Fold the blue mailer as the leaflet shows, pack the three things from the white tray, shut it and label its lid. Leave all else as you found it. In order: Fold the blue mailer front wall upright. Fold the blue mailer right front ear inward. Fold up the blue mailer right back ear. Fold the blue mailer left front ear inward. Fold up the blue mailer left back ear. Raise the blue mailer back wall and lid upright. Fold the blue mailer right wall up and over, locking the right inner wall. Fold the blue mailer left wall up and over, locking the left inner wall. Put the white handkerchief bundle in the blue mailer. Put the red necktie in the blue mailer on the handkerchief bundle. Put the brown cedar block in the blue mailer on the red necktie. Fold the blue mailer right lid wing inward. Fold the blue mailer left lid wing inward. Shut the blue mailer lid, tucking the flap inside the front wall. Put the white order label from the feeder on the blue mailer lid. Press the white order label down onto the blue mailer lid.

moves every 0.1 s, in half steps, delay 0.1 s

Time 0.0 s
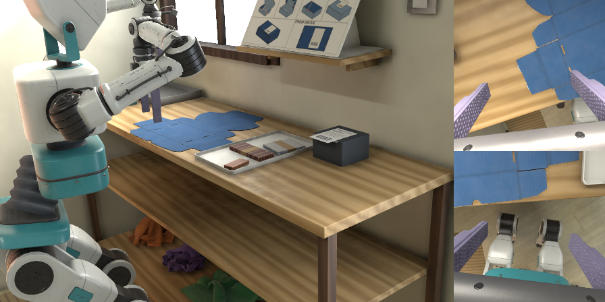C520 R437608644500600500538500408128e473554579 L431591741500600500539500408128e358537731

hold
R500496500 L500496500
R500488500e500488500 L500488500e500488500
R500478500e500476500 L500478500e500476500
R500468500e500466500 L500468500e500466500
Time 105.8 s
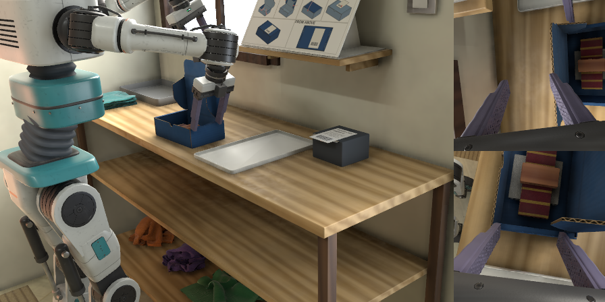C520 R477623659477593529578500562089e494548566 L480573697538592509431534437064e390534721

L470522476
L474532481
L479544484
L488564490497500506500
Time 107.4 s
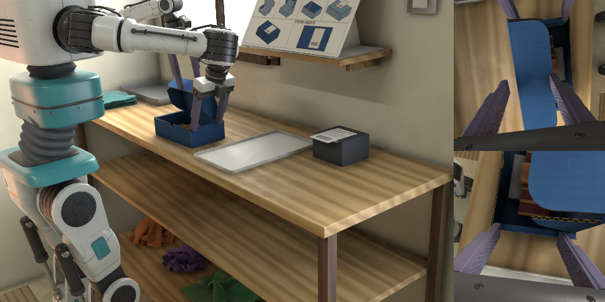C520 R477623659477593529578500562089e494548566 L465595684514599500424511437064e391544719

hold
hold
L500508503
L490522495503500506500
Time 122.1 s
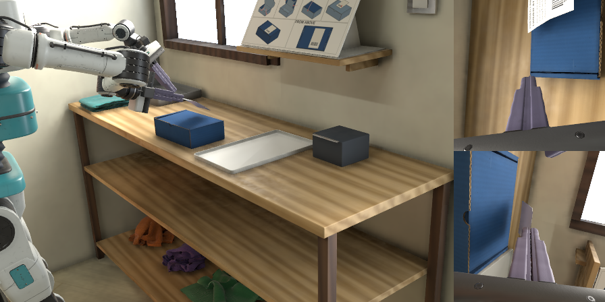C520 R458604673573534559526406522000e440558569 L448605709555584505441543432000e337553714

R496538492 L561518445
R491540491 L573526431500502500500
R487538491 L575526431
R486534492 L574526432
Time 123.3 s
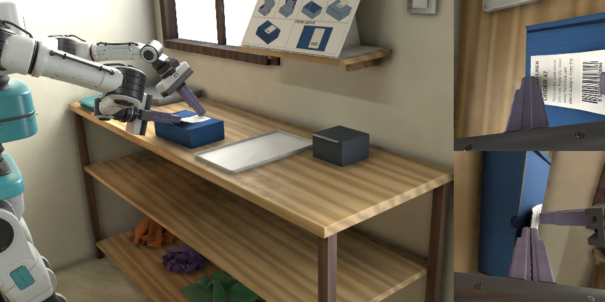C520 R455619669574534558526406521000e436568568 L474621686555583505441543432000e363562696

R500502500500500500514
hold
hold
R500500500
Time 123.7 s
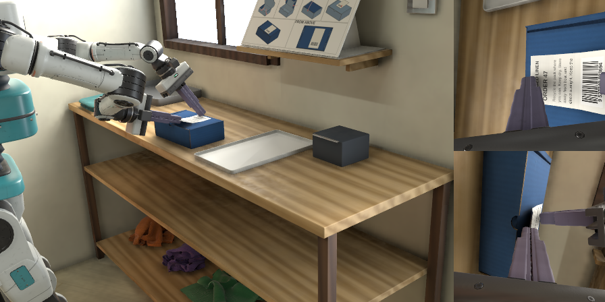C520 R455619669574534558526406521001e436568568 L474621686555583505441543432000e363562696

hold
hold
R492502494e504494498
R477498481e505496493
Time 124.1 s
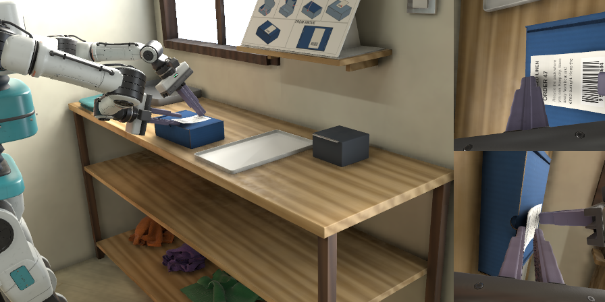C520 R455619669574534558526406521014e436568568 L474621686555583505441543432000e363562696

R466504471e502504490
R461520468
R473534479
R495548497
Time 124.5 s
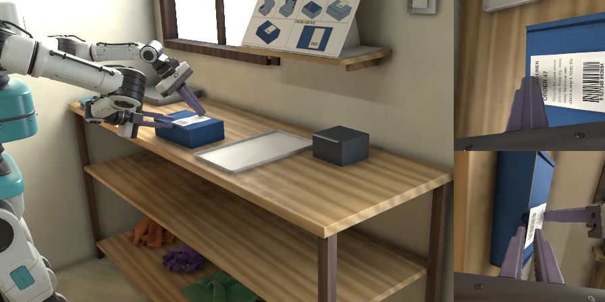C520 R448620663574534558526406521014e437569566 L474621686555583505441543432000e363562696

R510546510 L492516494498502503500
R518526515 L480514486497502505500e491498509
R518510513 L467514474494504508500
L456516469490506515500
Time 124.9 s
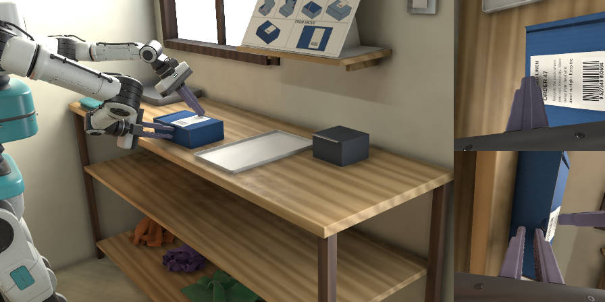C520 R449629664574534558526406521014e434574567 L473621685555583504440543432000e362561697

L454516465487506518500
L452516464485508521500
L450516463485508521500
L450514463486508520500
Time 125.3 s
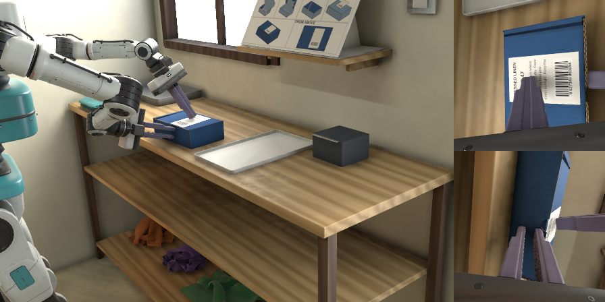C520 R449629665574534558526406521014e433574567 L465621679547588496434532432000e360561699

L450514463486508520500
L453512462486508520500
L460512470489508516500
hold
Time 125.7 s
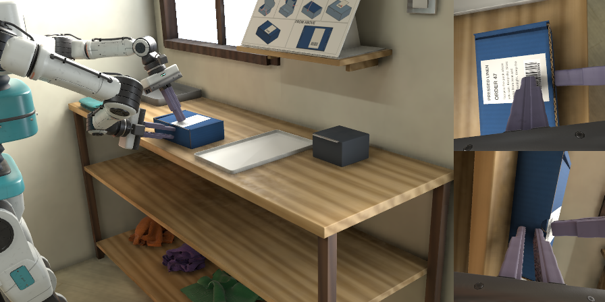C520 R449629665574534558526406521014e434574567 L456622672536592486428518434000e359561700

hold
L492508494
hold
L493508495
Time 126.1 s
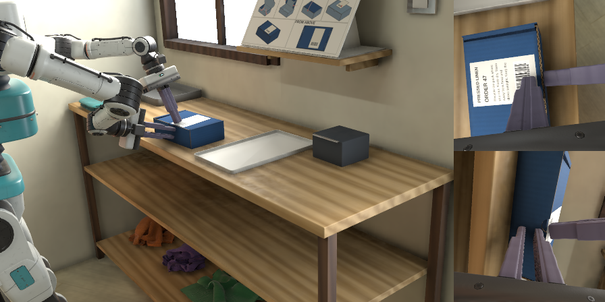C520 R449629665574534558526406521014e434574567 L454622670534593483426515435000e358561700

R495496494 L495494497
R476490478 L494468498
R470478462500500500536e515490479 L481444513499500502540
R479464446e526480467 L454436534499500502540
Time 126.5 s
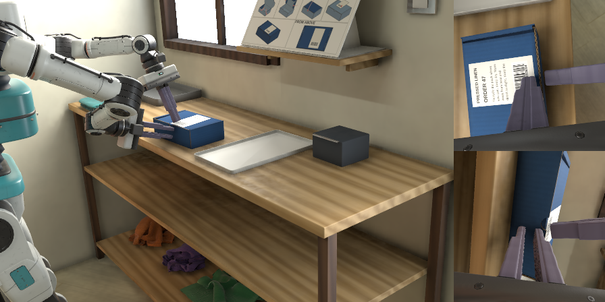C520 R447628663574534558526406521014e434574566 L453620670532593482425513435000e358560700

R492454438500500500500e532474454 L435440547500500500540e441470549
R502450435e532472447 L429444553500500500540
R507446434e531468446 L426446553499500502540
R507448434e527468444 L426446553499500502523
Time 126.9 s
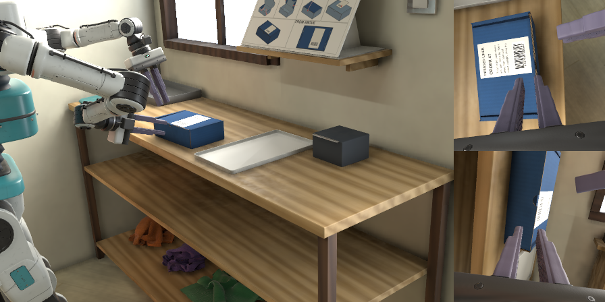C520 R445619650573534559527406522033e440569556 L441606679533593483426514434028e347554710

R504460449e518476457 L444458541
R503480475 L475480519
L495498504
hold
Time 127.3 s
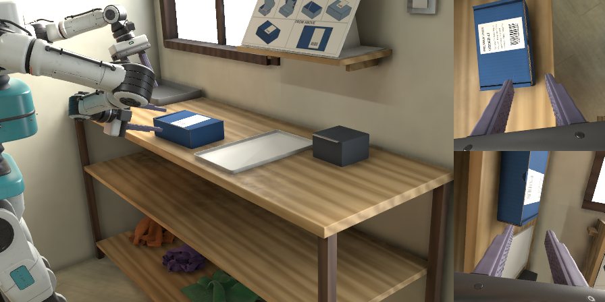C520 R446610640573534559527406522050e445563547 L429598687532593482426513434051e335550715

hold
hold
hold
hold
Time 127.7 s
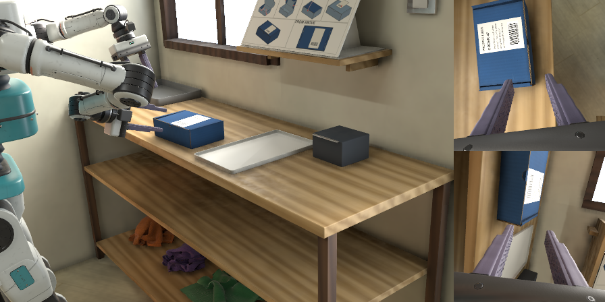C520 R446610640574534559527406522050e445564548 L429598687532593482426513434051e336550715

hold
hold
hold
hold
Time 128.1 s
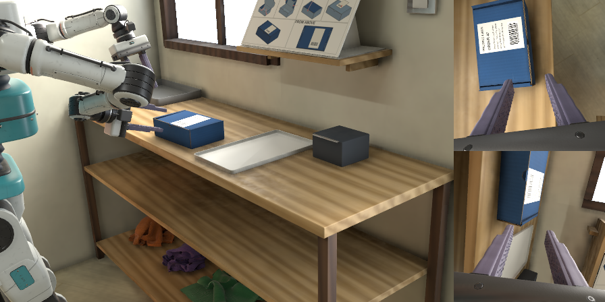C520 R446610640574534559527406521050e445564548 L429598687532593482426513434051e336550715

done
